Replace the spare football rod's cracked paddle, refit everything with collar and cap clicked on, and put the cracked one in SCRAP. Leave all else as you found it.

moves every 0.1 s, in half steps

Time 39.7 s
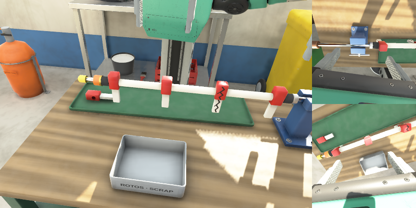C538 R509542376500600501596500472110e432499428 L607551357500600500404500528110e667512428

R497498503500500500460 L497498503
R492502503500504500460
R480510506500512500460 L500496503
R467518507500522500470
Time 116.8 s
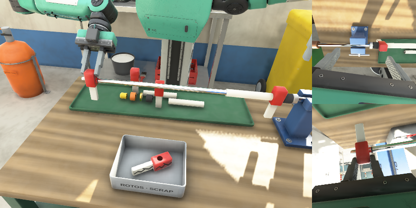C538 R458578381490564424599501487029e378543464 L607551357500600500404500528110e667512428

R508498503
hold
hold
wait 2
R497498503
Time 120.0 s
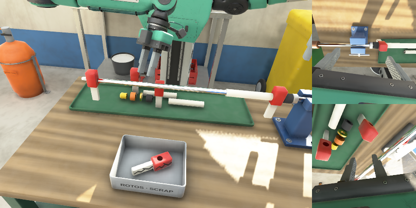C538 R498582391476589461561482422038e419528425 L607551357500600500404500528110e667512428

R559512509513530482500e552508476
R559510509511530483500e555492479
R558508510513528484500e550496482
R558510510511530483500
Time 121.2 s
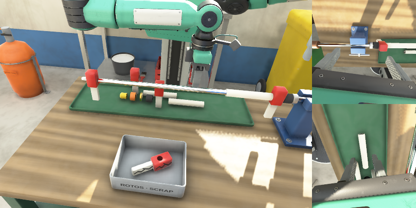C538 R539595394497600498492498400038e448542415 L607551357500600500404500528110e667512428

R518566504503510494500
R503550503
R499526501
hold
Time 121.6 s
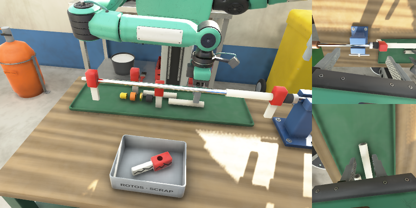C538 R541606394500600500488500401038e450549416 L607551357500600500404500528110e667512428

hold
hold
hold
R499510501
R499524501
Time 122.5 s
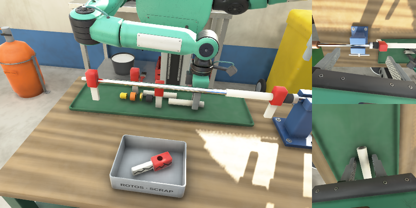C538 R541613394500600500488500401038e450553416 L607551357500600500404500528110e667512428

hold
hold
R499496501500500500462
hold
hold
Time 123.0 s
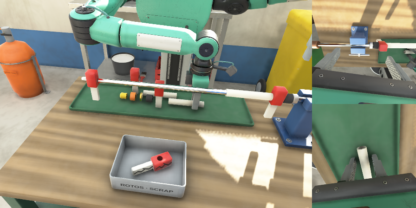C538 R541613394500600500488500401038e450552416 L607551357500600500404500528110e667512428

hold
hold
hold
hold
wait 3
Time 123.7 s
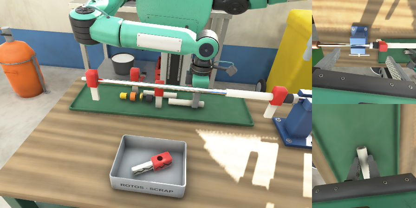C538 R541613394500600500488500401019e450552416 L607551357500600500404500528110e667512428

R499476501
R499450501
R500424503
R499406504501500499500
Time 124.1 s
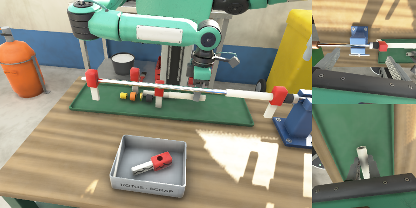C538 R541603394500600500488500401019e450547415 L607551357500600500404500528110e667512428

R492400503
R482404501
R458428503
R434454504
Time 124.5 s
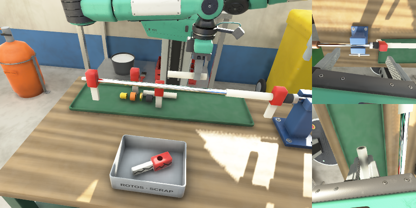C538 R536583394500600500488500401019e445537416 L607551357500600500404500528110e667512428

R411480504
R397496501
R394504501
R394504504
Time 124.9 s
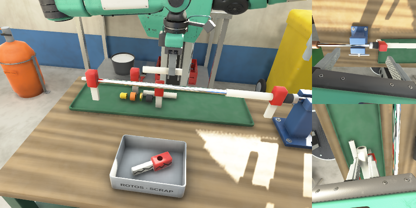C538 R515581394501600500488500401019e426537422 L607551357500600500404500528110e667512428

R394504504
R393502503
R393502503
R394504504
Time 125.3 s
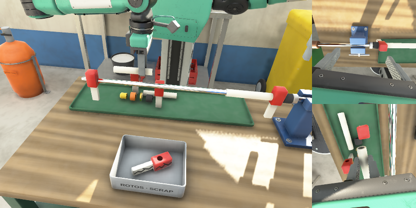C538 R492582395501600500488500401019e407538432 L607551357500600500404500528110e667512428

R393504503
R395502503
R393502503
R394504504
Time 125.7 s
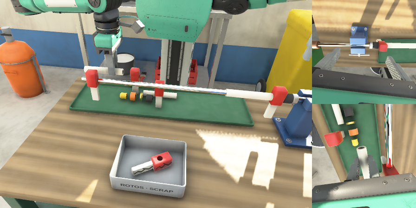C538 R468583395501600500488500401019e391540447 L607551357500600500404500528110e667512428

R395504503
R394504501
R402502493
R412502480
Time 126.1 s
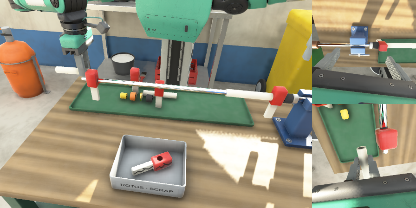C538 R446585395501600500488500401019e380541461 L607551358500600500404500528110e667512428

R439500462
R470500450
R502500459499500501500
R521498476
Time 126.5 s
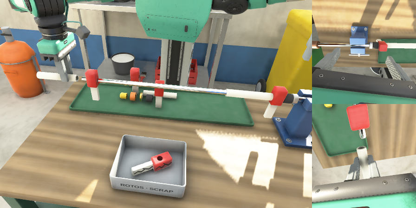C538 R438585386501600501488501401019e381541459 L607551357500600500404500528110e667512428

R517496492
hold
hold
hold
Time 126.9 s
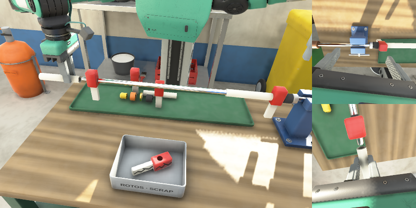C538 R440585384500600500488500401019e382541458 L607551358500600500404500528110e667512428

R511496500
R525492497500502500500
R537492497
R545496497
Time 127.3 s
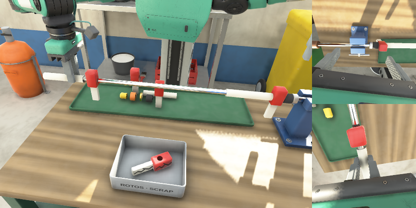C538 R445584384500600500487500401019e384541454 L607551357500600500404500528110e667512428

R568500495
R588500492
R600500490
R600500490e561496442
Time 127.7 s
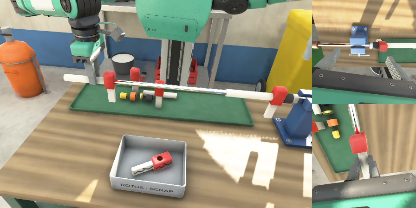C538 R462584381500600501487500401019e394541443 L607551358500600500404500528110e667512428

R583500493e552494453 Le497498497
R558500496
R530500499
hold
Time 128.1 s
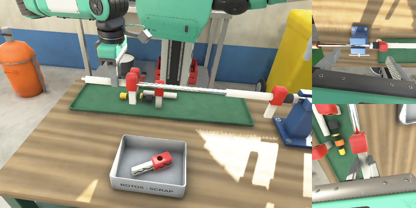C538 R476584380500600500487500401019e402540436 L607551357500600500404500528110e667512428

hold
hold
R497500503499500499512
hold
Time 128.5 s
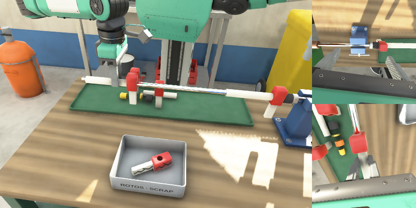C538 R476584380500600500487500401021e402540436 L607551357500600500404500528110e667512428

hold
hold
hold
hold
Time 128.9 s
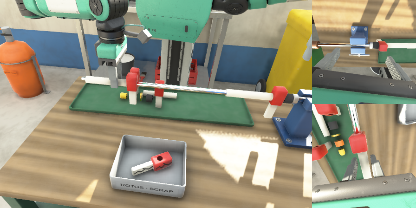C538 R476584380500600500487500401031e402540436 L607551357500600500404500528110e667512428

R500474503500500500508
R503448503
R516432507
R531436514
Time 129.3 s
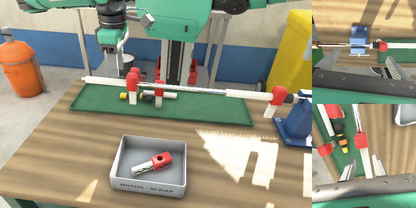C538 R479573381500600500487500401039e403535435 L607551357500600500404500528110e667512428

R554462523
R576496531
R590516534
R595528536500498500500
